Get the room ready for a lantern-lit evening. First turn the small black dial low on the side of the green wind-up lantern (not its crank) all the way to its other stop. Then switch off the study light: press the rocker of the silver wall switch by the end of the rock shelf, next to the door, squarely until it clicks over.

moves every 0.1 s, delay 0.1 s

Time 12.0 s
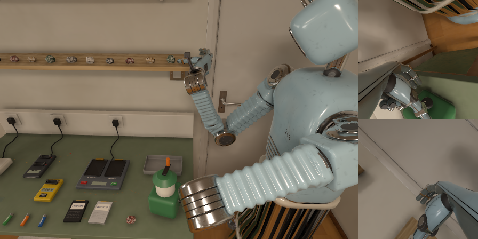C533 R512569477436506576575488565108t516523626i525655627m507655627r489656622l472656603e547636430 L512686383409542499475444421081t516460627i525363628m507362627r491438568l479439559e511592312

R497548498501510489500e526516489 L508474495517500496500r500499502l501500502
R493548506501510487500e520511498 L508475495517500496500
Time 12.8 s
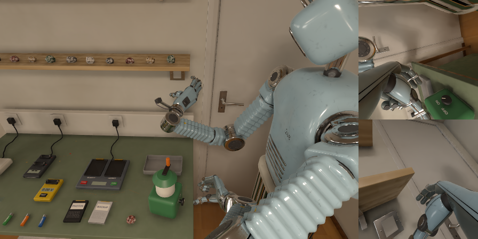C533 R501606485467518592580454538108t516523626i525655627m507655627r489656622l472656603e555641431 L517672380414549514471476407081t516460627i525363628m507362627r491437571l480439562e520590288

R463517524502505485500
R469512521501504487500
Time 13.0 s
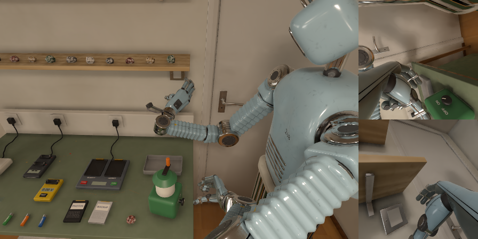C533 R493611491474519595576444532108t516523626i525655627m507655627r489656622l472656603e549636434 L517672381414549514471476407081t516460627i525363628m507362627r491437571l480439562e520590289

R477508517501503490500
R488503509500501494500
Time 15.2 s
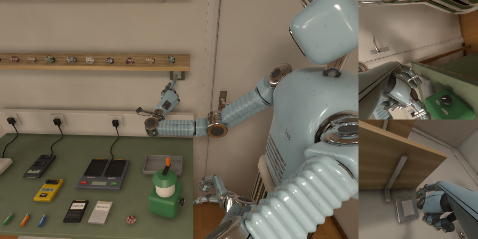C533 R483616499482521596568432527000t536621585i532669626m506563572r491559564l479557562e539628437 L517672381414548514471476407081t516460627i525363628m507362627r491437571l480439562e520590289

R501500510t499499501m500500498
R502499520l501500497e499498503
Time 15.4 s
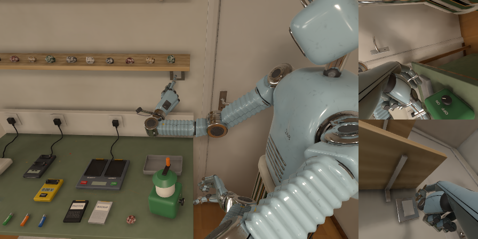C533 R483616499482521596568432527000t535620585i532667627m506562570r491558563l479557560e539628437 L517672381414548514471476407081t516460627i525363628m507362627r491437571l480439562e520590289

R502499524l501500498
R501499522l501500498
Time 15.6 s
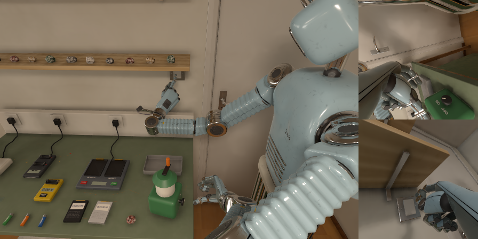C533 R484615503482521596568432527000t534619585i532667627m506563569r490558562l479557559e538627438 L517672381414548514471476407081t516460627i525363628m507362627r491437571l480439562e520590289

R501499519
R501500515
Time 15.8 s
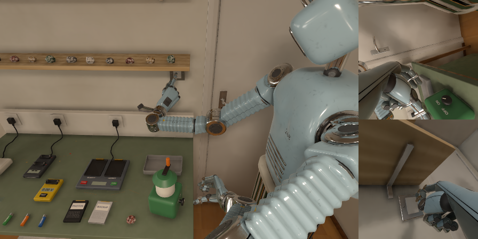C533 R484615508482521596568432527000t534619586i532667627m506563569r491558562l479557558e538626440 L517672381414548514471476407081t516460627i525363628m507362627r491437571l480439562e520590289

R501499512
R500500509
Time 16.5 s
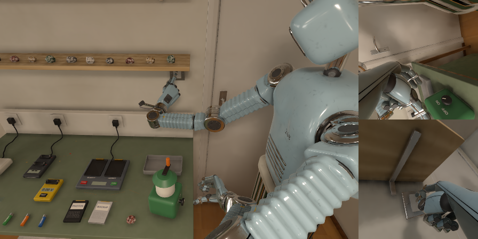C533 R484615514482521596568432527000t534619586i532667627m506563569r491558562l479557557e537624443 L517672381414548514471476407081t516460627i525363628m507362627r491437571l480439562e520590289

R500500504
R501499505
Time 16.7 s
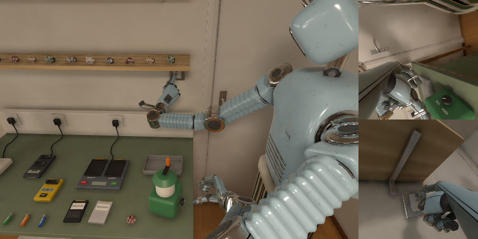C533 R484615514482521596568432528000t534619586i532667627m506563569r491558562l479557557e538625443 L517672381414548514471476407081t516460627i525363628m507362627r491437571l480439562e520590289

R501499505
R501500505
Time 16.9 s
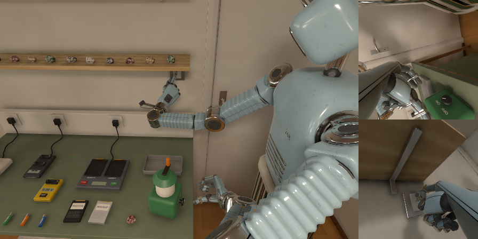C533 R484615516482521596568432528000t534619586i532667627m506563569r491558562l479557557e538625443 L517672381414548514471476407081t516460627i525363628m507362627r491437571l480439562e520590289

R500500506
R500500506
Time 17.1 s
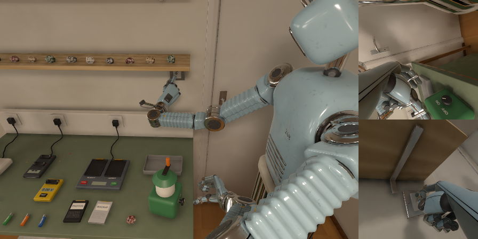C533 R484615517482521596568432528000t534619586i532667627m506563569r491558562l479557557e538624444 L517672381414548514471476407081t516460627i525363628m507362627r491437571l480439562e520590289

R500500506
R501500506499499500500
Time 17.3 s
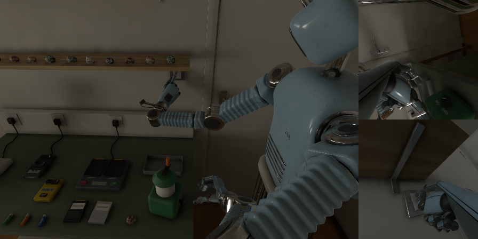C533 R484615518482520596568432527000t534619586i532667627m506563569r491558562l479557557e537624445 L517672381414548514471476407081t516460627i525363628m507362627r491437571l480439562e520590289

R501500508
R500500500500500500500i500499500
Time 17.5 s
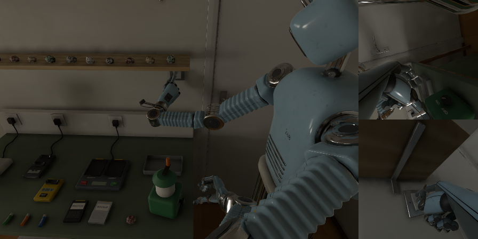C533 R484615518481520596568432527000t534619586i532667627m506563569r491558562l479557557e537623445 L517672380414548514471476407081t516460627i525363628m507362627r491437571l480439562e520590288

R501500500499500500500
R501501501
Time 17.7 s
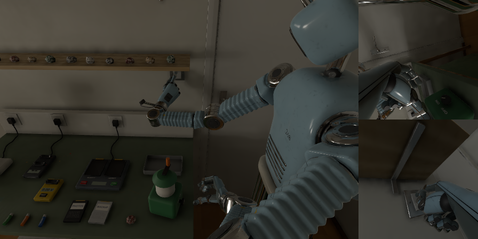C533 R484615518482519596568432527000t534619586i532667627m506563569r491558562l479557557e537623445 L517672380414548514471476407081t516460627i525363628m507362627r491437571l480439562e520590288

hold
Ri499500501
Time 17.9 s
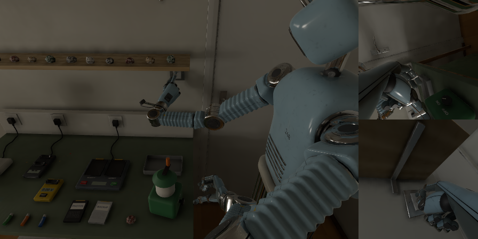C533 R484615518482520596568432527000t534619586i532667627m506563569r491558562l479557557e537624445 L517672381414548514471476407081t516460627i525363628m507362627r491437571l480439562e520590289

hold
R500500499
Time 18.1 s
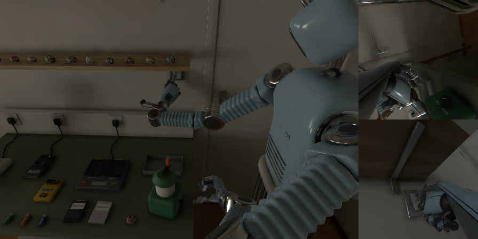C533 R485615518482520596568432527000t534619586i532667627m506563569r491558562l479557557e538624445 L517672381414548514471476407081t516460627i525363628m507362627r491437571l480439562e520590289

R500500493
R499500485
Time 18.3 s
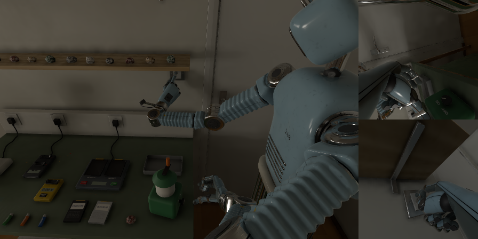C533 R484615518482520596568432527000t534619586i532667627m506563569r491558562l479557557e538624445 L517672381414548514471476407081t516460627i525363628m507362627r491437571l480439562e520590289

R499500477
R499499470
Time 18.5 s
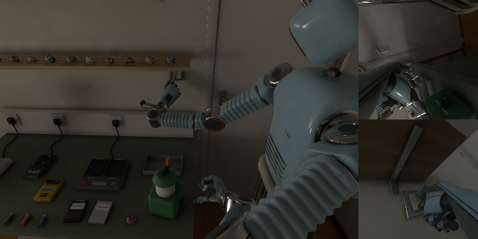C533 R484615515481521596568432528000t534619586i531667628m506563569r491558562l479557557e538625443 L517672381414548514471476407081t516460627i525363628m507362627r491437571l480439562e520590289

R499499464i500500499
R499500463
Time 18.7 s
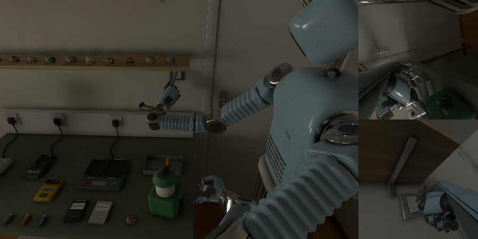C533 R484615509481521596568432528000t534619586i531667628m506563569r491558562l479557557e539627440 L517672381414548514471476407081t516460627i525363628m507362627r491437571l480439562e520590289

R499500466
R499500473
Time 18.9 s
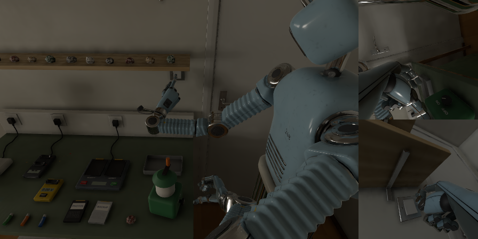C533 R484615500481521596568432528000t534619586i531666627m506563569r491558562l479557557e540628436 L517672381414548514471476407081t516460627i525363628m507362627r491437571l480439562e520590288

R500500482
R500499489
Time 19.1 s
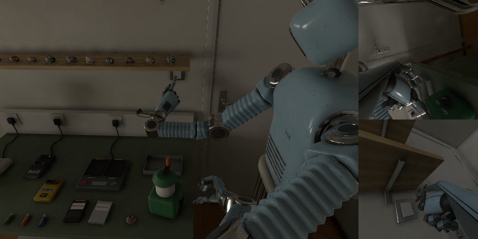C533 R483615494481521596568432528000t534619586i531666627m506563569r491558562l479557557e540629433 L517672380414548514471476407081t516460627i525363628m507362627r491437571l480439562e520590288

hold
hold
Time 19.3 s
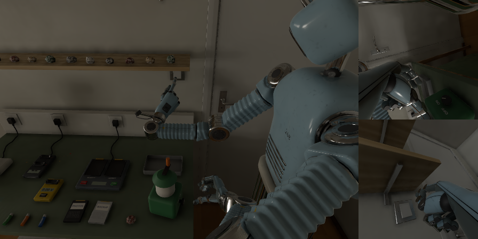C533 R483615491481521596568432528000t534619586i531667627m506563569r491558562l479557557e540629432 L517672381414548514471476407081t516460627i525363628m507362627r491437571l480439562e520590288

hold
R501500500
hold
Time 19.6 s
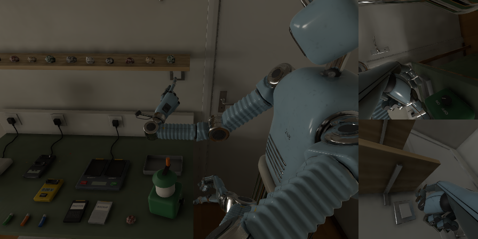C533 R483615491481521596568432528000t534619586i531667627m506563569r491558562l479557557e539629432 L517672381414548514471476407081t516460627i525363628m507362627r491437571l480439562e520590288

hold
hold
hold
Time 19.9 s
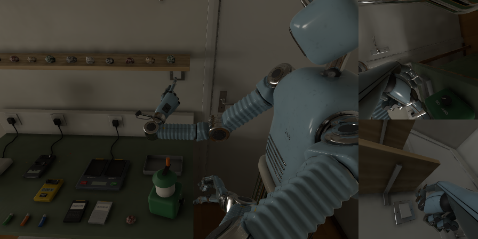C533 R483615491481521596568432528000t534619586i531667627m506563569r491558562l479557557e540629432 L517672381414548514471476407081t516460627i525363628m507362627r491437571l480439562e520590289

hold
hold
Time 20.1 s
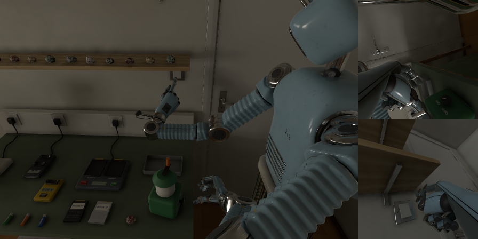C533 R483615491481521596568432528000t534619586i531667627m506563569r491558562l479557557e540629432 L517672381414548514471476407081t516460627i525363628m507362627r491437571l480439562e520590289

hold
hold
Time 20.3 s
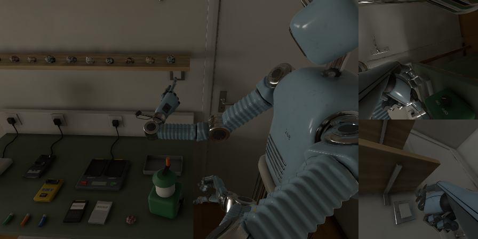C533 R483615491481521596568432528000t534619586i531667627m506563569r491558562l479557557e540629432 L517672381414548514471476407081t516460627i525363628m507362627r491437571l480439562e520590289

hold
hold
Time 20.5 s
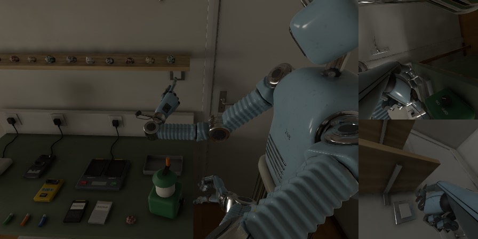C533 R483615491481521596568432528000t534619586i531667627m506563569r491558562l479557557e540629432 L517672381414548514471476407081t516460627i525363628m507362627r491437571l480439562e520590289

hold
hold
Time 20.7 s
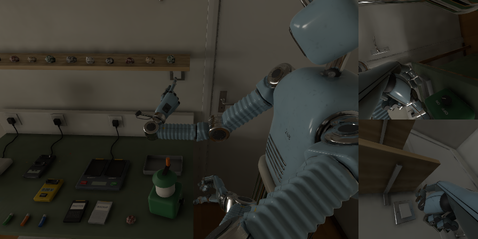C533 R483615491481521596568432528000t534619586i531667627m506563569r491558562l479557557e540629432 L517672381414548514471476407081t516460627i525363628m507362627r491437571l480439562e520590289

hold
hold
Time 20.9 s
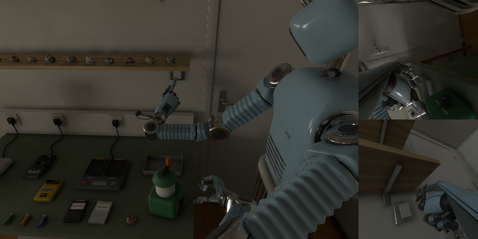C533 R483615491481521596568432528000t534619586i531667627m506563569r491558562l479557557e540629432 L517672381414548514471476407081t516460627i525363628m507362627r491437571l480439562e520590289

done
